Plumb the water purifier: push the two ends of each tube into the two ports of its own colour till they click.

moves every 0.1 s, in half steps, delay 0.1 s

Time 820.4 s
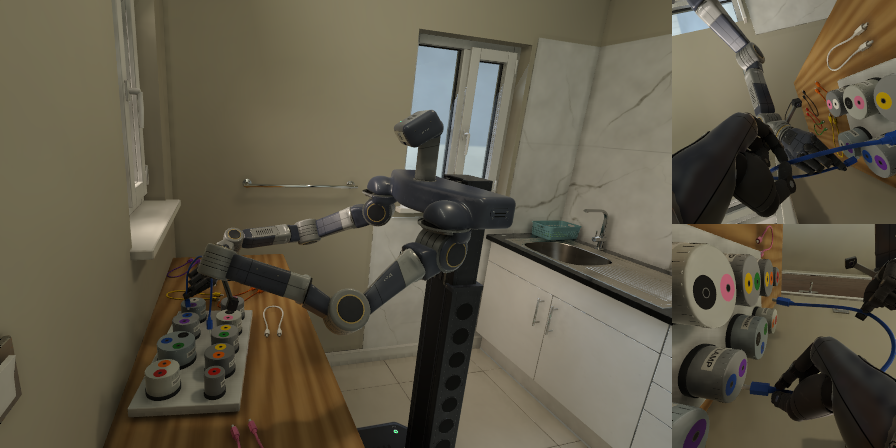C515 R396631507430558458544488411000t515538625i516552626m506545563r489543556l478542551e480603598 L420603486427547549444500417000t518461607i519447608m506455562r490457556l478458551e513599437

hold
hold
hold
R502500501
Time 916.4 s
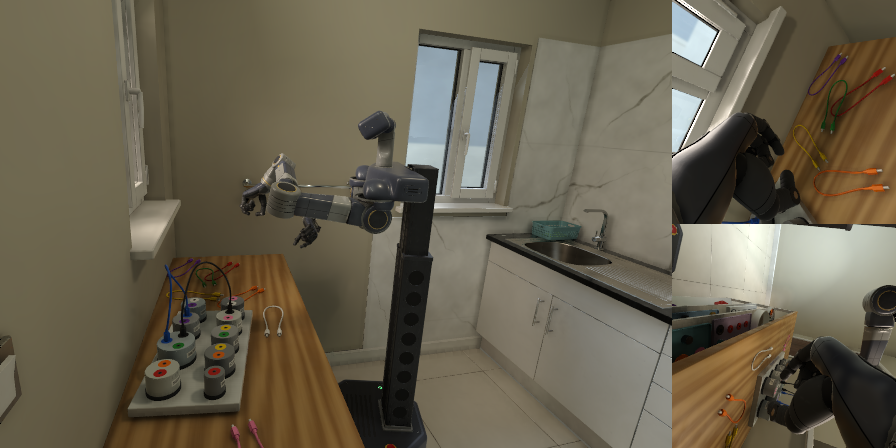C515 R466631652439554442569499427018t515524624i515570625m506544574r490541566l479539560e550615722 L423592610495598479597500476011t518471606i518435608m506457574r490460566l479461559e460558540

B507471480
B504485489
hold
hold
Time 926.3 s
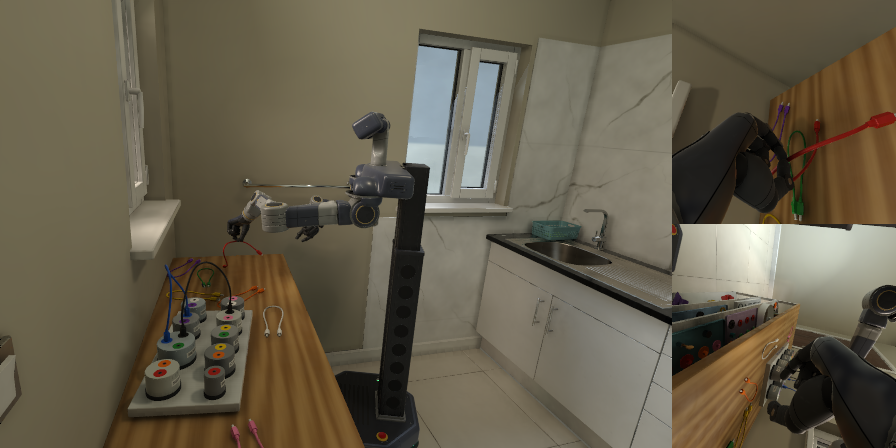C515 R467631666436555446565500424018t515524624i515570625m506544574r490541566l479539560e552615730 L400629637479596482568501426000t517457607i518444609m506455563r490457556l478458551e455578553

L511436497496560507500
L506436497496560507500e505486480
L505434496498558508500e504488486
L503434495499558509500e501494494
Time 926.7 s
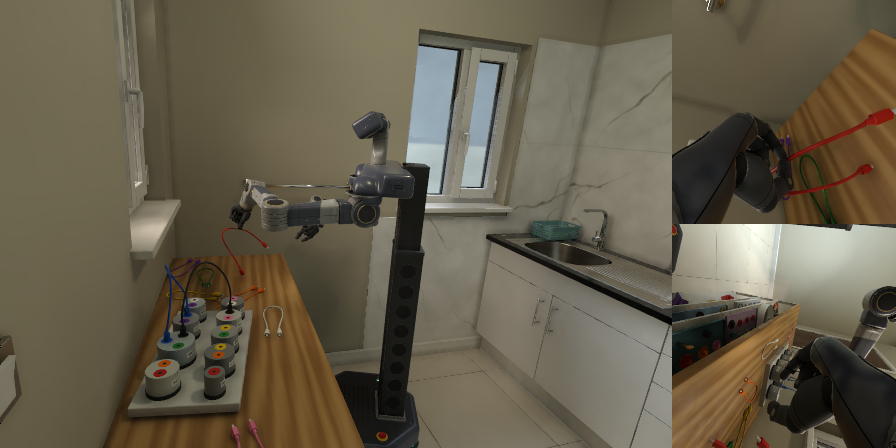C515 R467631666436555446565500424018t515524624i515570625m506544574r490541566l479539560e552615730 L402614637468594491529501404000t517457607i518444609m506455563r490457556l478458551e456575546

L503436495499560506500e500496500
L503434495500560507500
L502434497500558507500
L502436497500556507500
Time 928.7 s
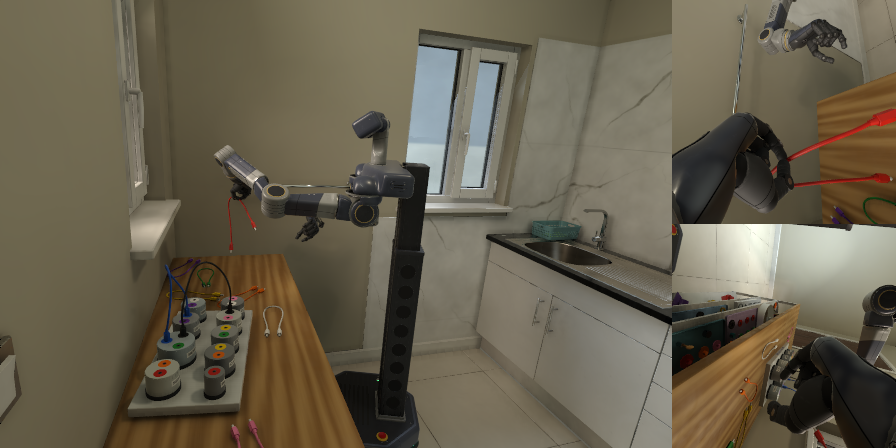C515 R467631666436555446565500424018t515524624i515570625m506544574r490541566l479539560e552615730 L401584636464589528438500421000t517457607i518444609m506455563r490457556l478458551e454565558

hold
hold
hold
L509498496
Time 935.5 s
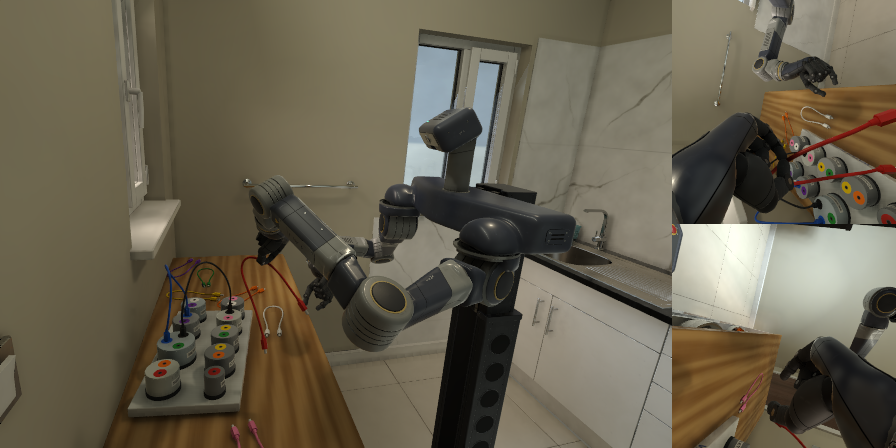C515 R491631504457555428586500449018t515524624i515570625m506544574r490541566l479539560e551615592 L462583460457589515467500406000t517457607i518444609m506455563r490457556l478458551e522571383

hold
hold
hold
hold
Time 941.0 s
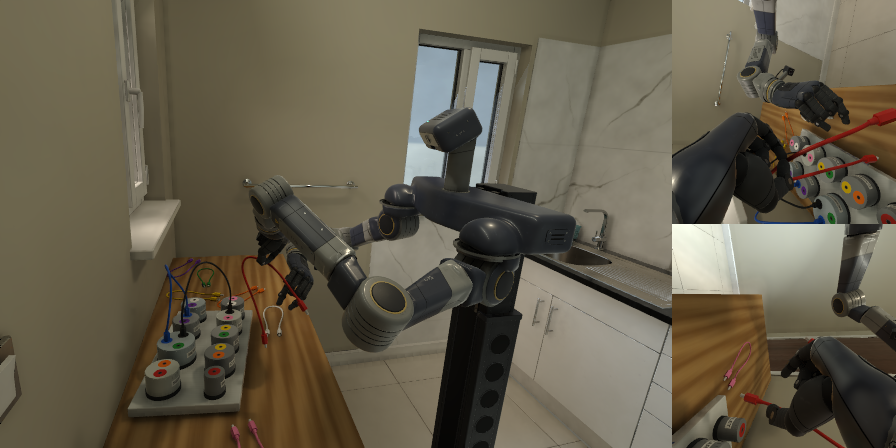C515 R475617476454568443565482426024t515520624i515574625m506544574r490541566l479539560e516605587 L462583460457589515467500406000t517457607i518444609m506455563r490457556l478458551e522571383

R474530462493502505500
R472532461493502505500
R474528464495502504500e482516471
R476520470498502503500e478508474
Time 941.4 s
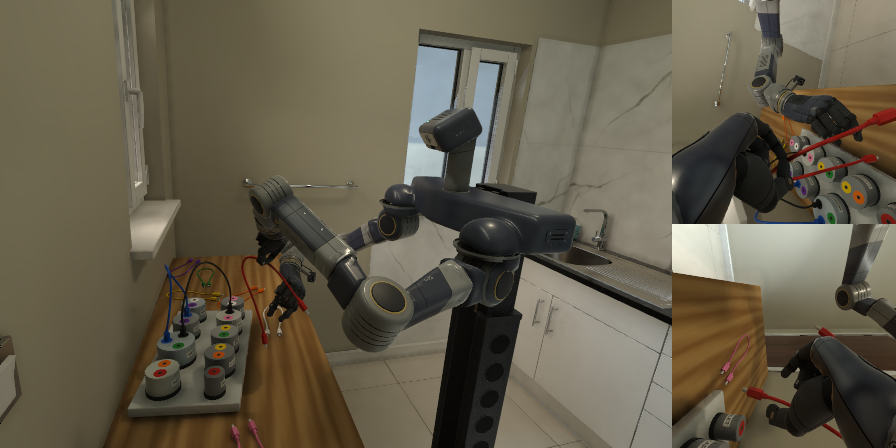C515 R469623469452564440564480426024t515520624i515574625m506544574r490541566l479539560e513611581 L462583460457589515467500406000t517457607i518444609m506455563r490457556l478458551e522571383

R477514473e477506475
R480512475e479504476
R488506484e486500485
Re496500495
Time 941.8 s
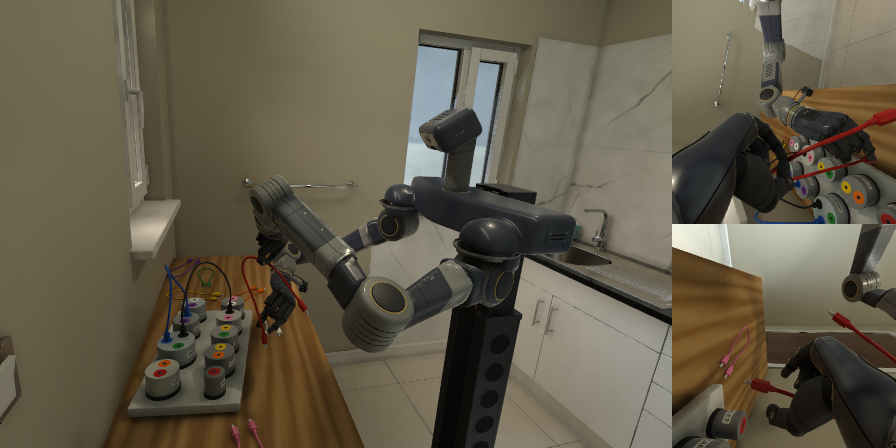C515 R463627462450563440564480426024t515520624i515574625m506544574r490541566l479539560e509612575 L462583460457589515467500406000t517457607i518444609m506455563r490457556l478458551e522571383

R502498501499500502500
hold
hold
hold
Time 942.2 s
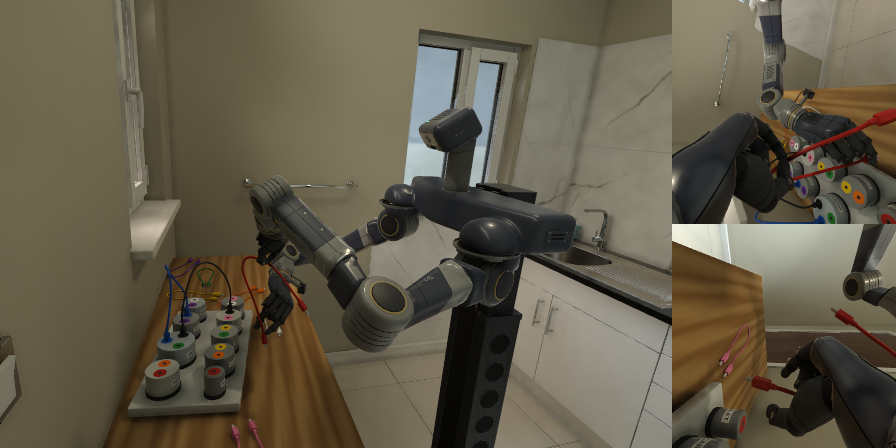C515 R462627462450562440564480426024t515520624i515574625m506544574r490541566l479539560e509612575 L462583460457589515467500406000t517457607i518444609m506455563r490457556l478458551e522571383

hold
Rt500505500i500496500
R502498497
Ri500496500
Rt500503500i500496500
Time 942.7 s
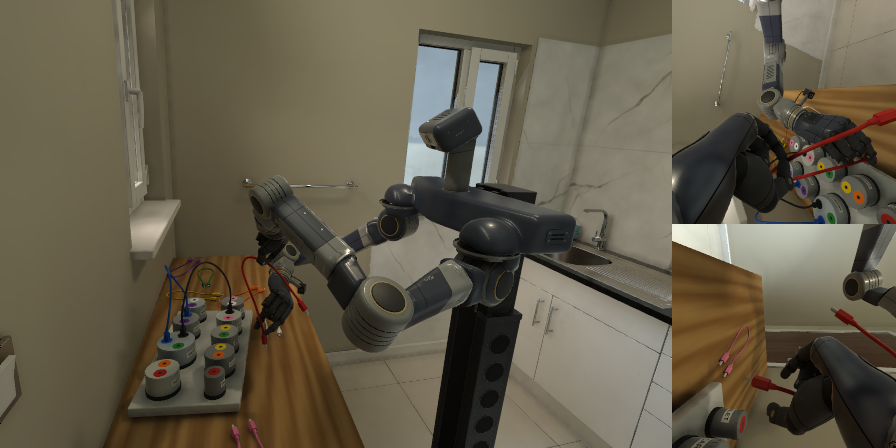C515 R462627461450562440564480426018t515524624i515571625m506544574r490541566l479539560e508612575 L462583460457589515467500406000t517457607i518444609m506455563r490457556l478458551e522571383

Rt500503500i500496500
Ri500496500
Rt500503500i500496500
Rt500503500i500496500
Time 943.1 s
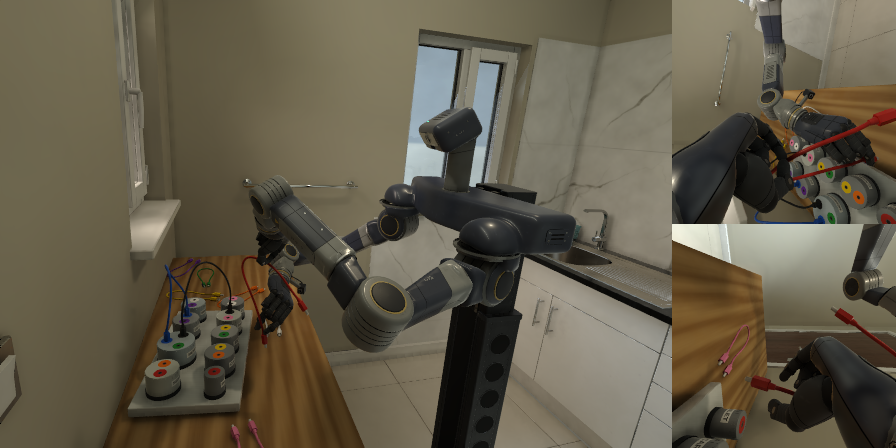C515 R462627461450562440564480426014t515527624i515568625m506544574r490541566l479539560e508612575 L462583460457589515467500406000t517457607i518444609m506455563r490457556l478458551e522571383

Rt500503500i500495500
Rt499503500i500495500
Rt500503500i501495500
Rt500503500i501495500
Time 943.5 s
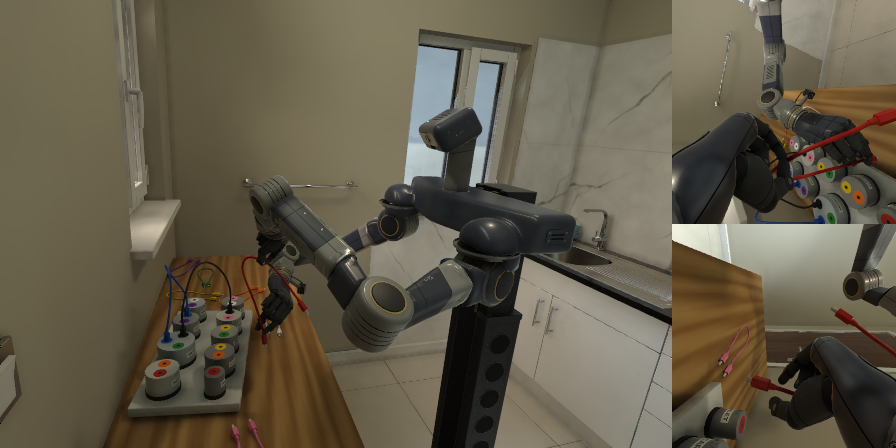C515 R462627461450562440564480426008t515530624i515562625m506544574r490541566l479539560e508612575 L462583460457589515467500406000t517457607i518444609m506455563r490457556l478458551e522571383

Rt500504500i500495500
Ri500495500
Rt500504500i501495500
Rt500504500i501495500
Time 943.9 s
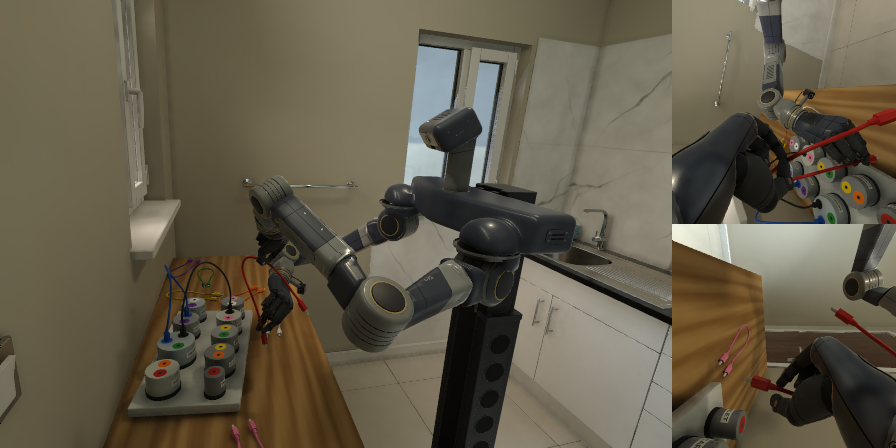C515 R462627461450562440564480426001t515534624i516556626m506544574r490541566l479539560e508612575 L462583460457589515467500406000t517457607i518444609m506455563r490457556l478458551e522571383

Rt500504500i501495499
Rt500505500i501494499
Rt500506500i501494499
Rt500506500
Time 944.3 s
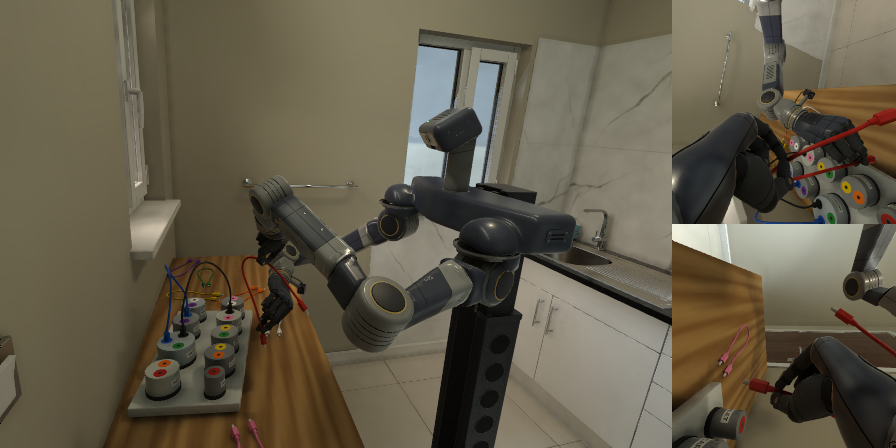C515 R462627461450562440564480426000t515536625i517554626m506544574r490541566l479539560e508612575 L462583460457589515467500406000t517457607i518444609m506455563r490457556l478458551e522571383

Rt500507499i500496499
Rt500510497i501489497m500500499l500500499
Rt501518493i503480492m500500497r500500497l500500497
Rt503526488i505472487l501500497
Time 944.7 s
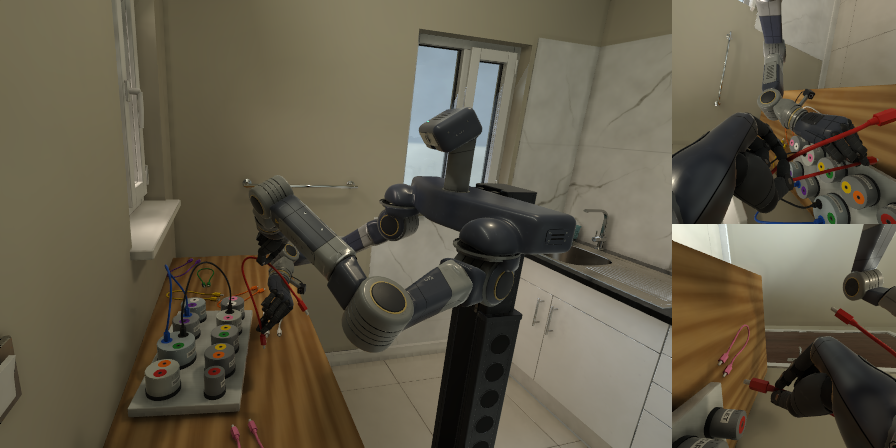C515 R462627461450562440564480426000t515538626i516555626m506544574r490541566l479539560e508612575 L462583460457589515467500406000t517457607i518444609m506455563r490457556l478458551e522571383

R495498497500502500500t502525489i505473488m500500497 L504498493
R475498488501506503500t501518494i503481493m500500497r500500497l501501498 L511498472
R451500477503512506500t501511497i502488496m500500497l500500498e466484478 L513502450501500503500
R433500468505518507500i501489496m500500497r500500497l500500498e455474470 L499512430504500509500
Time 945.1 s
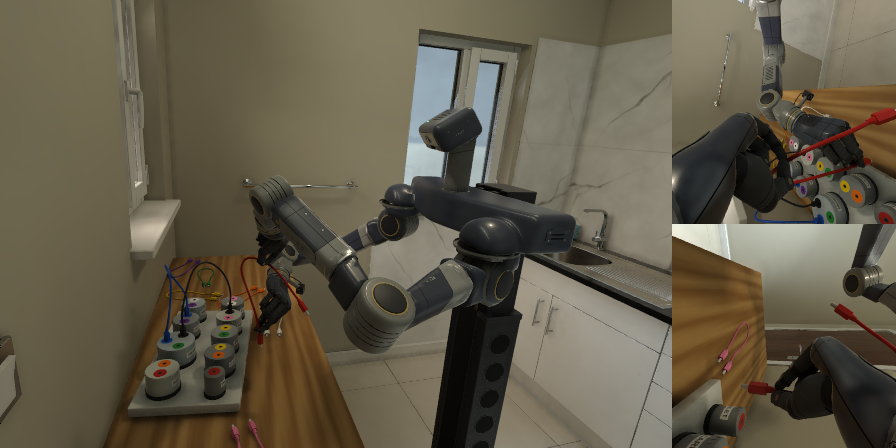C515 R460627461448562441563481425000t516537625i518553626m506544570r490541563l479540556e507612573 L463583458457589515467500406000t517457607i518444609m506455563r490457556l478458551e523571381

R421500464505520507500t498511496m500500497r500501497l500500498e453472461 L478524425505500515500
R420500463504520509500i500489496e455474458 L454536439508500523500
R419498465503520511500m500500499r499501500e457474454 L437542452509500528500
R418498466504522509500m500500501l500500501 L432544458509498528500
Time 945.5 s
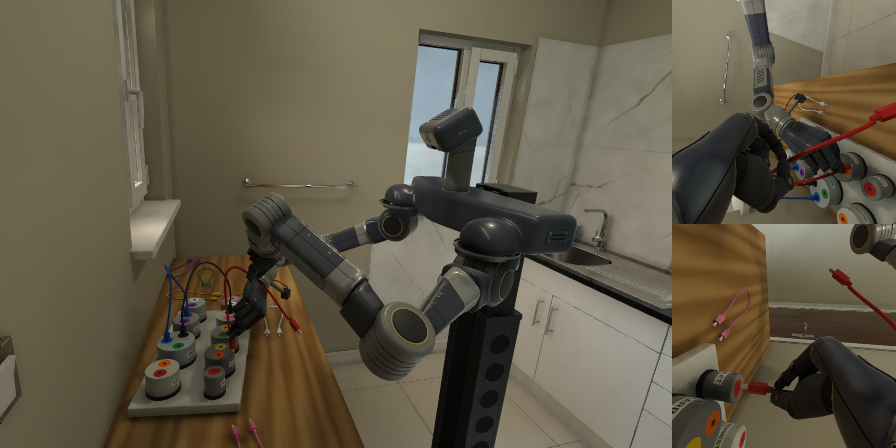C515 R440628453436561452551487415000t515537625i517553626m506544567r490541559l479540554e495604563 L456589443445581520466500406000t517457607i518444609m506455563r490457556l478458551e530582375

R418498466506522510500m500500502 L431544460509498528500
R419500465506520510500r500500501 L431544460510500531500e503544511
R423502465504518509500r500500501l500500501 L430544457510500531500
R432504470502514508500m500500501e477486440 L430546457510498531500
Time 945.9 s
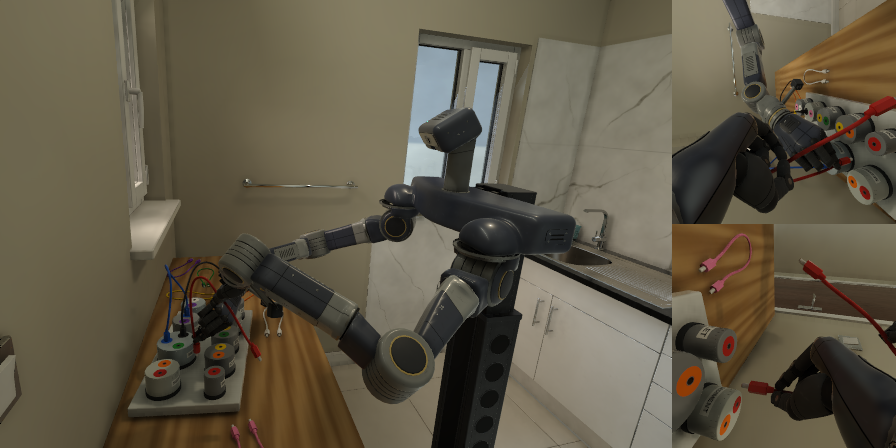C515 R424628447427558464540493409000t515537625i516553626m506544568r490541560l478540555e488600554 L441597435431568525467500406000t517457607i518444609m506455563r490457556l478458551e531590377

R441508475501510505500r500500501e485494443 L434544462509498528500
R448510482e492504445 L446536469507500525500
R464512486e497510452 L460524477505500519500
R482508494e500508472 L480512491
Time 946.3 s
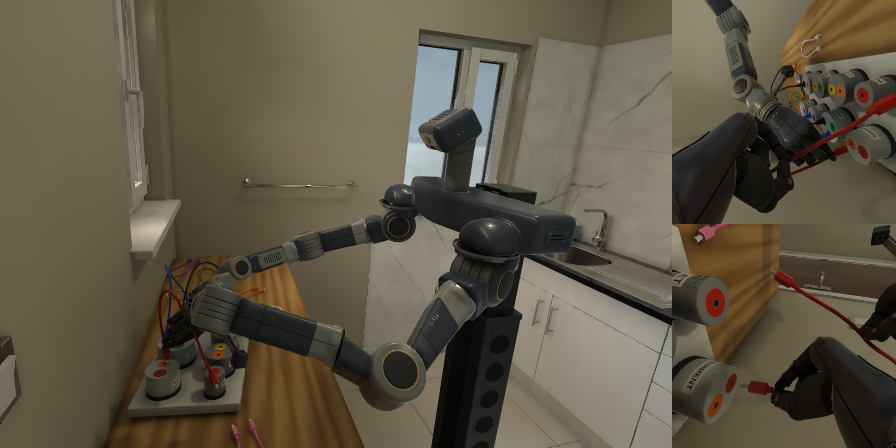C515 R408630440423556470533496406000t515537625i516553626m506544569r490541561l478540555e485599540 L425607426418549529467501406000t517457607i518444609m506455563r490457556l478458551e529599383

Rl501500500
Rm500500499r500500499l501500499 L505496503499498502500
Rm500500498
Rr500500498
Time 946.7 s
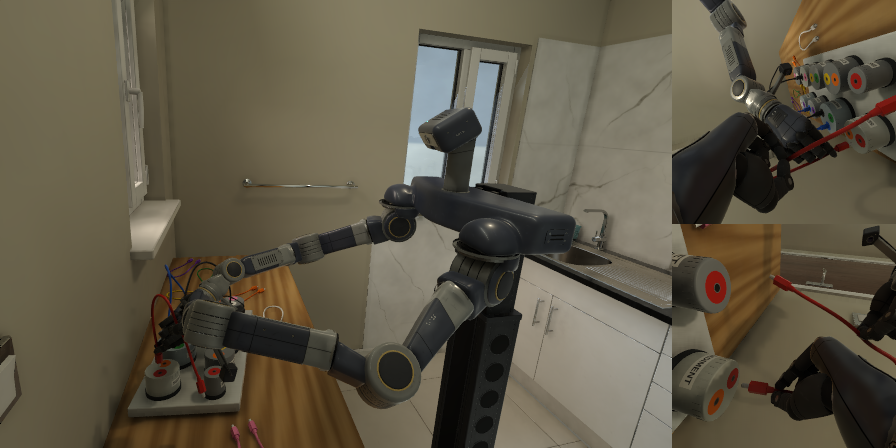C515 R407630440423556470533496406000t515537625i516553626m506544569r490541561l479540555e485599539 L423608425416547529468500405000t517457607i518444609m506455563r490457556l478458551e529599383

hold
Rl500501499
L500496504
R503496502 L501496505
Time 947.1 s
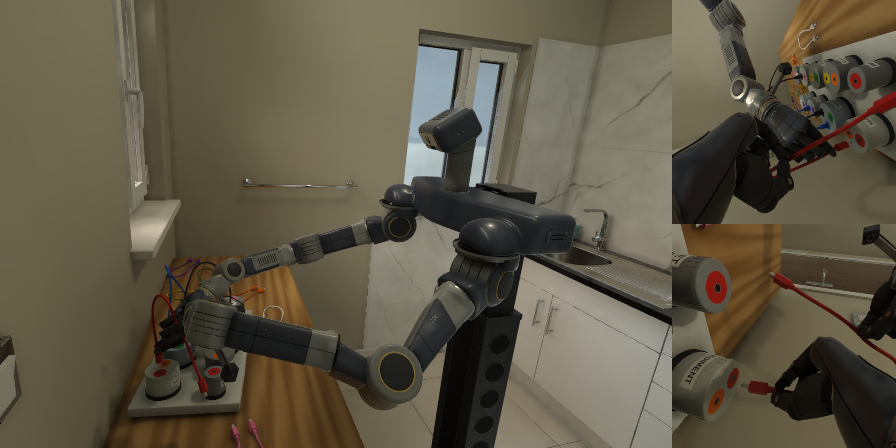C515 R407631440423556470533496406000t515537625i516553626m506544567r490541560l479540554e485599539 L423608425416547528468500405000t517457607i518444609m506455563r490457556l478458551e529599383

hold
hold
R503498502
hold
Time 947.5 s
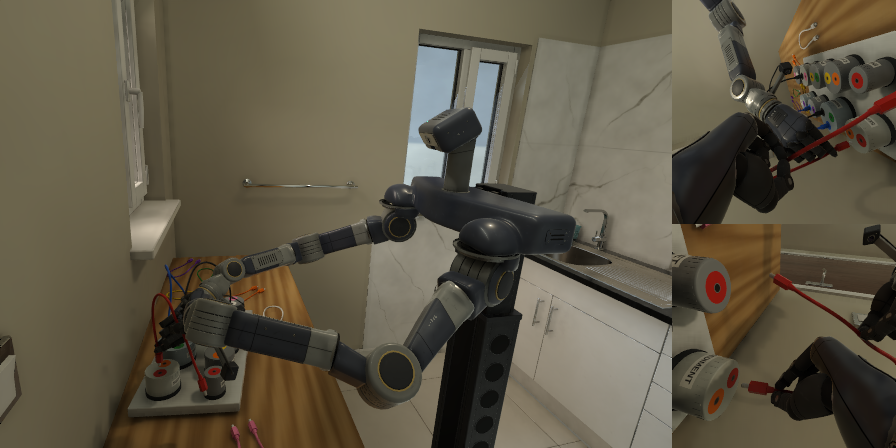C515 R407630440423556470533496406000t515537625i516553626m506544567r490541559l478541554e485599539 L423608426416547528468500405000t517457607i518444609m506455563r490457556l478458551e529599383

R503502502497500498500
R503508499491500492500
R503512499489500491500
R503512499492500493500
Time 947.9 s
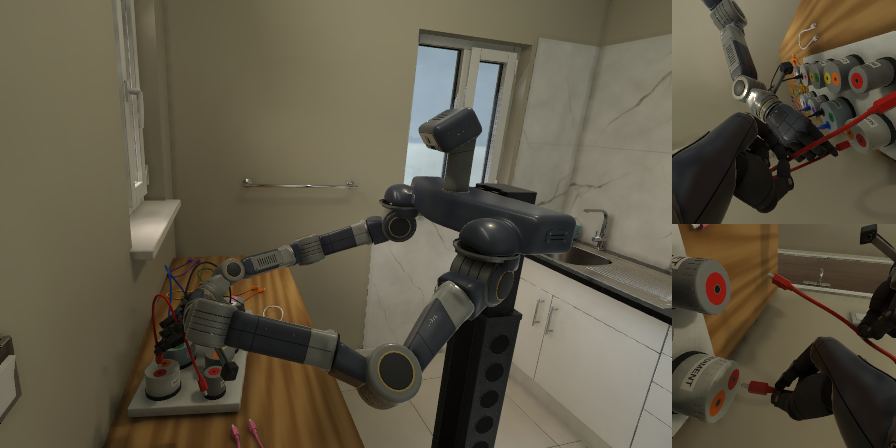C515 R407631440424557469533492406000t515537625i516553626m506544567r490541559l478541554e485601539 L423608426416547528468500405000t517457607i518444609m506455563r490457556l478458551e529599383

R502508501495502497500
hold
hold
R503498502500500500500
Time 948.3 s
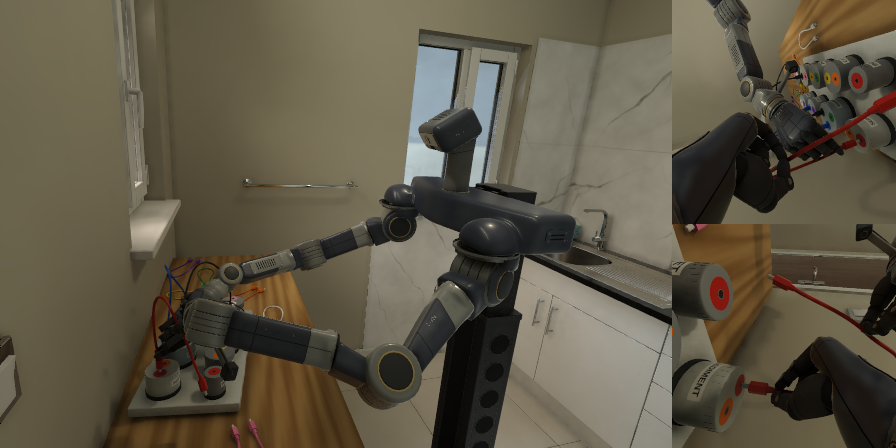C515 R407634440426558467532487406000t515537625i516553626m506544567r490541559l478541554e487604538 L423608426416547528468500405000t517457607i518444609m506455563r490457556l478458551e529599383

hold
R502502501
R502506501498500499500
R502510501
R503514502498500499500
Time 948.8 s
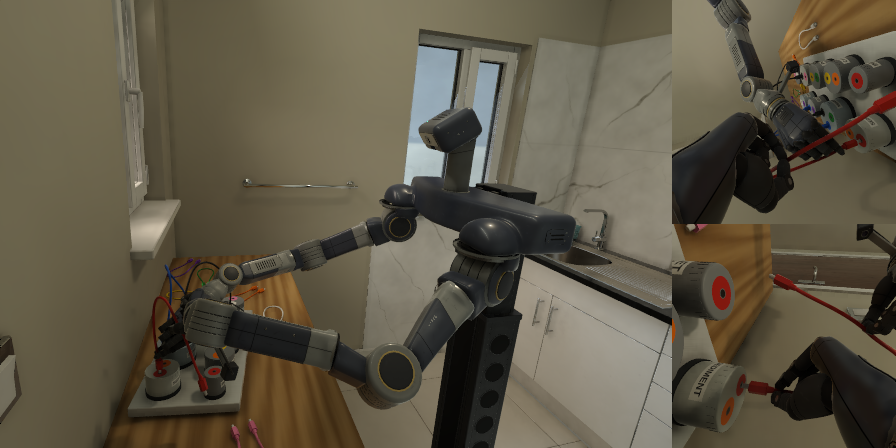C515 R406634440426558466532487406000t515537625i516553626m506544567r490541559l478541554e487604538 L423608426416547528468500405000t517457607i518444609m506455563r490457556l478458551e529599383

R503512502
Rt501512497i502488496m500500499
Rt501513496i502487495
Rt502515496i503485495
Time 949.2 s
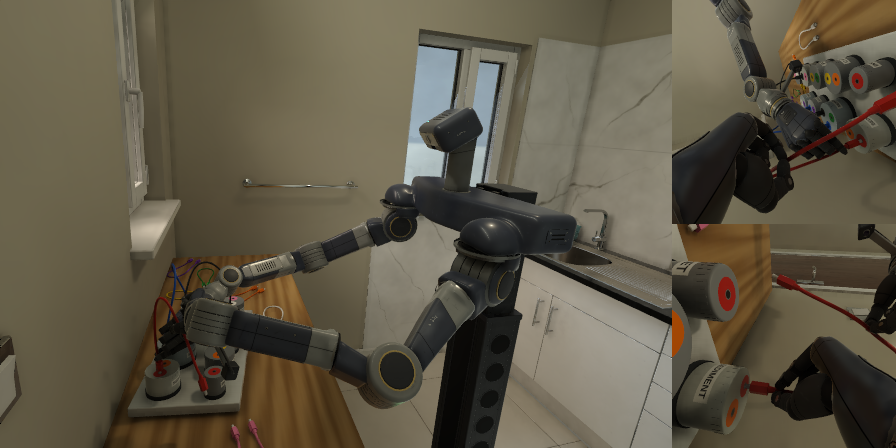C515 R406636440426557466532485406000t515537625i516553626m506544567r490541559l478541554e487606537 L423607426416547528468500405000t517457607i518444609m506455563r490457556l478458551e529599383

Rt502516495i503484494
Rt502516494i503483493
Rt501517494i502481493
Rt502518493i503480492r500501499
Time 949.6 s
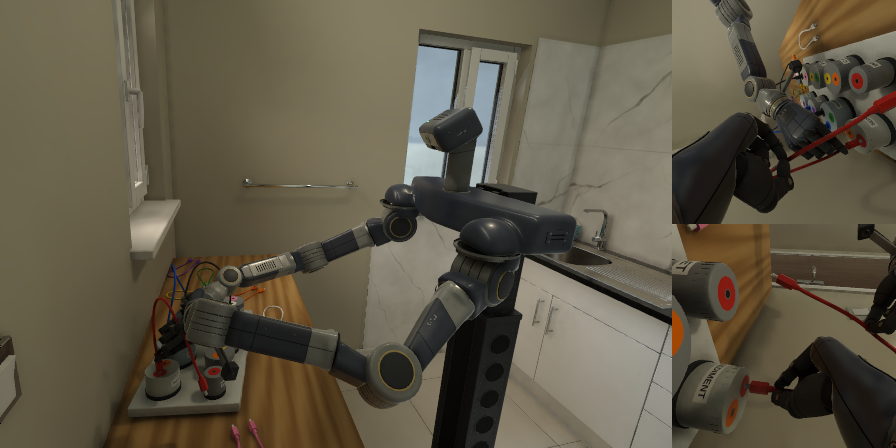C515 R406636440426557466532485406000t515538625i517554626m506544566r490541559l478541554e487606537 L423608426416547528468500405000t517457607i518444609m506455563r490457556l478458551e529599383

R503508502t502519493i503479492l500500499
R502516504t502520492i502478490m500501499
R501520505t503521492i504477490r500500499
R503526506t503522491i504476489m500501498r500500499
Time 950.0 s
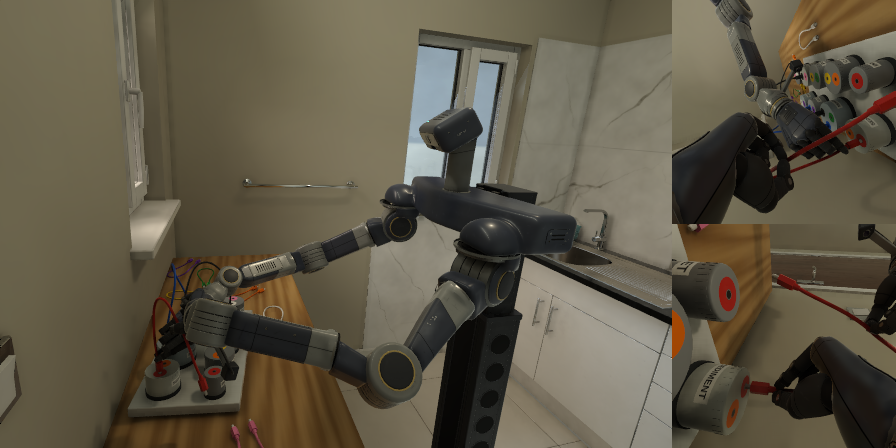C515 R406636440426557465532485406000t514538625i517553626m506544566r490542559l478541553e488606537 L423608426416547528468500405000t517457607i518444609m506455563r490457556l478458551e529599383

R503528506t504523491i505474489l501501499
R502524504t504524490i505473488r500501498 L499500502
Rm500500499l500501499
Rt505524490m500500499l500500499
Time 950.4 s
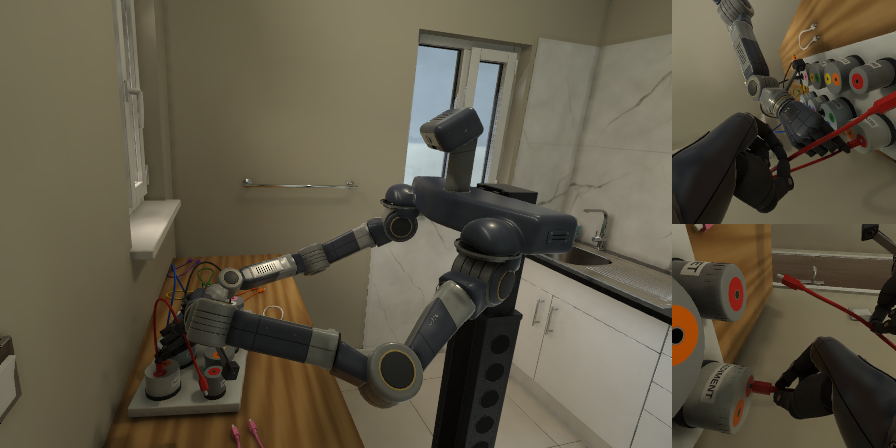C515 R407637440425557465532485407000t512539624i516554626m506545564r490542558l479542552e488608536 L423607426416547528468500405000t517457607i518444609m506455563r490457556l478458551e529599383

hold
R501524505m500500499
R500530507
R500536507
